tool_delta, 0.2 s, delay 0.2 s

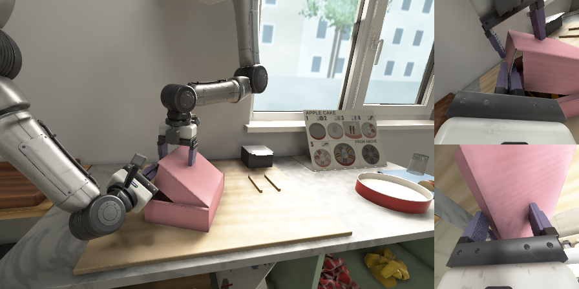R -110 215 550, -5 100 1, 98 5 -20, 77. L -168 232 486, 29 -11 95, 76 63 -16, 3. Base. Camera 378, 1 29 96, 100 -3 0

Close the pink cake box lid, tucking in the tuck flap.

R501500501500500500499 L500497500500500499510 B500500500
